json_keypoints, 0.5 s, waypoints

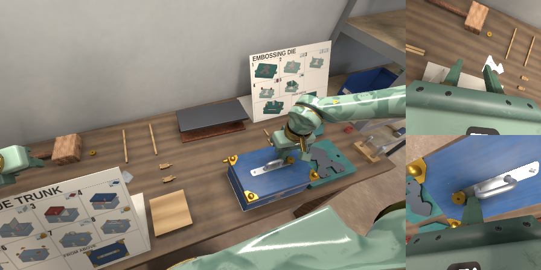R 333 -394 953, 0 -1 -100, 17 99 -1, 0. L 475 312 1072, 49 5 -87, 10 -99 0, 44. Base. Camera 100 -26 1502, 58 -21 -78, -34 -94 0
{"right": {"points": [332.3, -392.6, 1073.0, 330.8, -403.4, 953.1, 334.3, -383.7, 953.0]}, "left": {"points": [416.8, 305.6, 1176.2, 478.5, 279.6, 1071.5, 471.9, 343.7, 1071.6]}, "base": [0.0, 0.0, 0.000]}

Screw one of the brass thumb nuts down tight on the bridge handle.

{"right": {"points": [332.2, -392.4, 1083.0, 329.5, -410.7, 963.2, 335.6, -376.3, 962.9]}, "left": {"points": [416.1, 305.7, 1176.4, 477.7, 279.1, 1071.9, 471.6, 343.3, 1071.9]}, "base": [0.0, 0.3, 0.001]}
